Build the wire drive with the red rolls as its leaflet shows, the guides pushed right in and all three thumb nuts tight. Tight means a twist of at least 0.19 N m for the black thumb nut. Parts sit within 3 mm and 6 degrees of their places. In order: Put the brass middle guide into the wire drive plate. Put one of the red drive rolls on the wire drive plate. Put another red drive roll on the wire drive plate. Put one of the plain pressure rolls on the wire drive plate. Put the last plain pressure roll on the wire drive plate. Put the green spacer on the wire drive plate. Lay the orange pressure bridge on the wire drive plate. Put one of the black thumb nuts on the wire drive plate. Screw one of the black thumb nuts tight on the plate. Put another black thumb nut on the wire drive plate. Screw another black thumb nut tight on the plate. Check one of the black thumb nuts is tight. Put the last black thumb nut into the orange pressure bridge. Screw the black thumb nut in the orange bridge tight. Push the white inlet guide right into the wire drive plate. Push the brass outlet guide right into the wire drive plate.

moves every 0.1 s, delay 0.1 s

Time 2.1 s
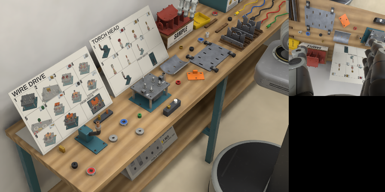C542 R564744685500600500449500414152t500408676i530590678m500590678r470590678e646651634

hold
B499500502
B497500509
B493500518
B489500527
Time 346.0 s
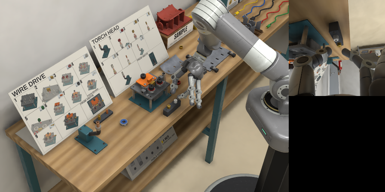C542 R544815609450576459556492417025t500475676i530622660m500523678r470625657e563689574

R500517500
R500513499
R500510499
R500505500
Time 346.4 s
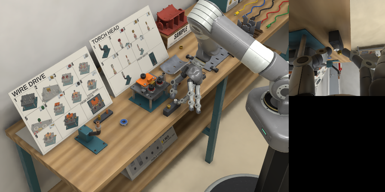C542 R544823609450576459556492418025t500475676i530622660m500523678r470625657e560694576

hold
hold
Rt500505500i500503497m500497501
Rt500506500m500496501
Rm500496500
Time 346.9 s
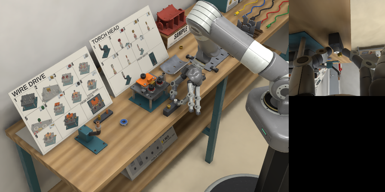C542 R544824609450576459556492417024t500475676i530622660m500523678r470625657e559695577

Rt500501500m500494500
Rm500494500
Rt500499499m500495500
Rm500494499
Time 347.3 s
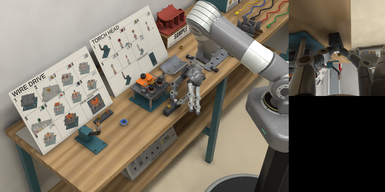C542 R544824609450576459556492417015t500478677i530621660m500517678r470625657e559695577

Rt500507498i500503498m500492497r500498502
Rt500512496i500499501m500485493r500493506
Rt500516495i500494505m500479490r500493506
R500500501i500492506m500478489r500492506
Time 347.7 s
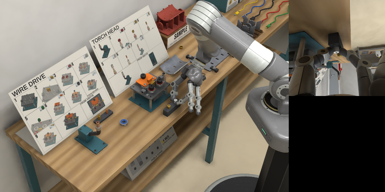C542 R544824609450576459556492418012t500480675i530622659m500516678r470623658e559695577

R500499501i500491507m500477489r500492506
R500496501t500513495i500492505r500492506
R500493501t500511496i500492505m500480491r500492505
R500491500t500506498i500492505m500487495r500492505
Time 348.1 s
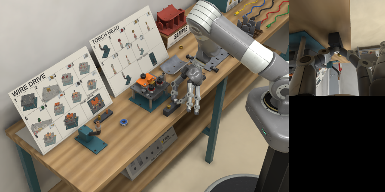C542 R544823609450576459556492418010t500482675i530612667m500515678r470613666e559695577

R500489499t500505498i500492505m500490496r500492505
R500487499i500492504r500492505
R500485500r500492505
R500483500i500496502r500493503
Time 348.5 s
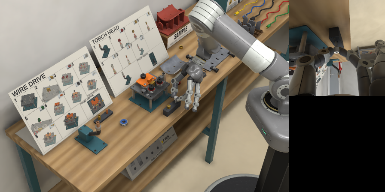C542 R544818609450576459556492417011t500481676i530602673m500515678r470604672e561691575

R500482500i500495502r500496502
R499482500500500499500
R494481498503499495500r500497501
R486479496506498490500t500507498m500489496r500497501
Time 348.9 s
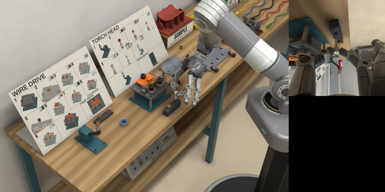C542 R544811609450577459556492417011t500481676i530596676m500515678r470597675e565685571

R480481494509497486500t500508497m500487495e502488450
R477485494512497483500t500510496m500485493e499495446
R476486495513497482500t500512495m500481492
R472486493515497480500t500513495m500480491
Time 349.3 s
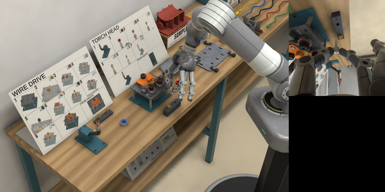C542 R537803607468589469557492418010t500481676i530595676m500515678r470594676e566680551

R468486492517496478500t500514495m500479491
R464486490520495476500
R460489489522494474500
R457494488524493473500
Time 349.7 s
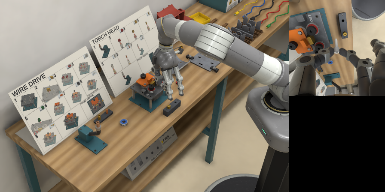C542 R524796604500600492559494420010t500482675i530595676m500515678r470594676e561690526

R458501489524493474500
R461507489523494476500
R465512491521494479500
R467517492520494480500
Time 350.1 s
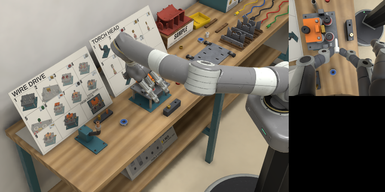C542 R507795600536589528565498424010t500482675i530595676m500515678r470594676e553715513

R473526493517495484500
R479535495513496487500
R489536497508497492500
R497533500
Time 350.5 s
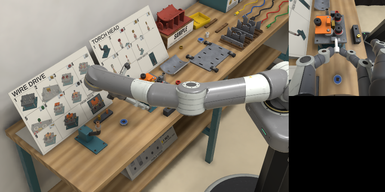C542 R495804597552567552571500429010t500482675i530595676m500515678r470594676e546740518

R501520500
hold
R500501500t500512495m500480491
Rt500508497i500499501m500487495r500499500
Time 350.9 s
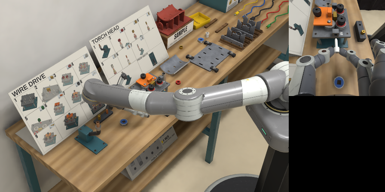C542 R494813597554564555572500430010t500482675i530595676m500515678r470594676e545747519

Rt500505498m500490497
R503500504i500499500
R506501508m500490496r500501500
R508500510
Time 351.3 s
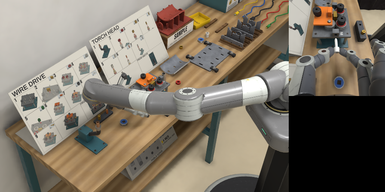C542 R495813597553565555572500430011t500481675i530594677m500515678r470593677e545747519

R509500510
R509500509
R508500509
R508499510
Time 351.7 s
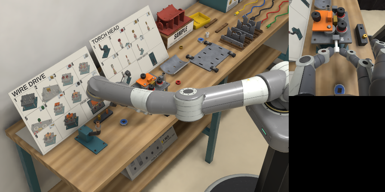C542 R499813602553565555572500430011t500481676i530594676m500515678r470595676e546746518

R508500510
R505500506
R503500503t500506498i500501500m500489496
Rt500508497m500487495
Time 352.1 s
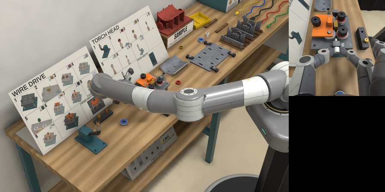C542 R501813605553565555572500430011t500481675i530594676m500515678r470594676e546745517

Rt500509497m500484494
Rm500486494e500514499
R501501501t500503499m500494498
Rt500499500m500501500
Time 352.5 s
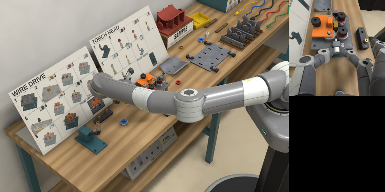C542 R501813605553565555572500431010t500482675i530595676m500515678r470594676e546747516

Rt500498500m500502500
R500501500t500496500m500503500
R499499499t500495501m500503500
R498495497t500492501i500512494m500506500r500513494
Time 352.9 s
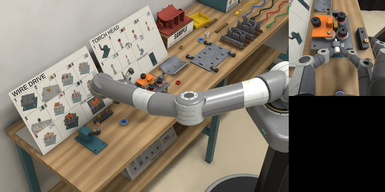C542 R501813605553565555572500430014t500480675i530595676m500518678r470594676e546748516

R500485496t500495501i500519489r500519489
R504476497499499500500t500497500i500523486r500522486
R516472496498495501500i500517488r500517487
R529473493496492501500i500512491r500512491
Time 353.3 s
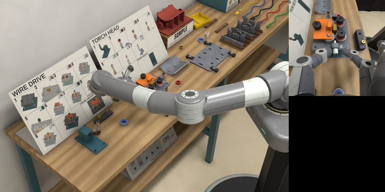C542 R501807604553565555572500431026t500474676i530612667m500524679r470611667e547744514

R537477491495490501500r500507494
R541489491494488501500i500504496r500504497
R544500490494487501500
R544513490494487501500r500501499
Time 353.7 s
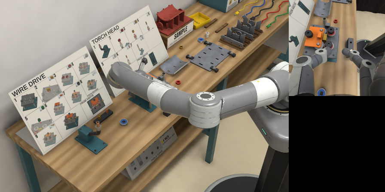C542 R516799601543571557582496443026t500474676i530623658m500524679r470623658e558732496

R541527490494488500500
R529533494495491499500
R514531497i500501500
R505521499
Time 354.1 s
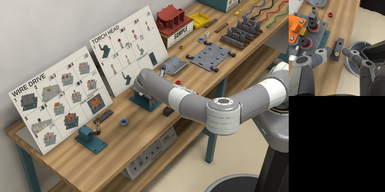C542 R533808598532576557591493459026t500474676i530624657m500524679r470624657e568726484

R501508500500500500500
hold
hold
R500508500
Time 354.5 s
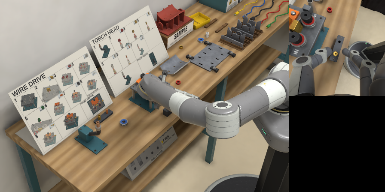C542 R534814597532576557591492460026t500474676i530625657m500524679r470624657e568729483

R500516499
R500518500
R500517500
R501514500
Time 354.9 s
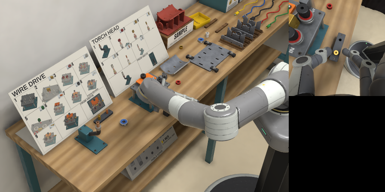C542 R534819597532576557591492460026t500474676i530625657m500524679r470624657e567732484

R500510499
R500505500
hold
hold
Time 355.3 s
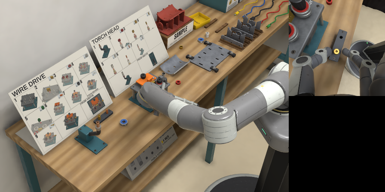C542 R534824597532576557591492460026t500474676i530625657m500524679r470624657e567735484

hold
Rt500504500m500494499
hold
Rt500504500
Rt500504500m500495500
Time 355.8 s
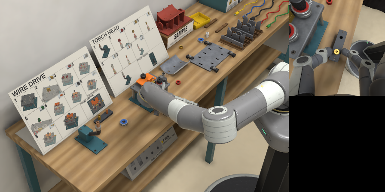C542 R534824597532576557591492460021t500476676i530625657m500520678r470624657e567735484

Rt500499500m500496500
Rm500496500
Rt500501500m500499500
Rt500506498i500498502m500493497r500497502
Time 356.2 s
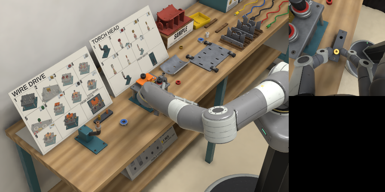C542 R534824597532576557591492460016t500477676i530625657m500517678r470624657e567735484

Rt500508498i500493506m500491496r500493506
Ri500490508r500492506
R500499500i500491507m500490496r500492506
R500497500t500506498i500492506m500488495r500492506
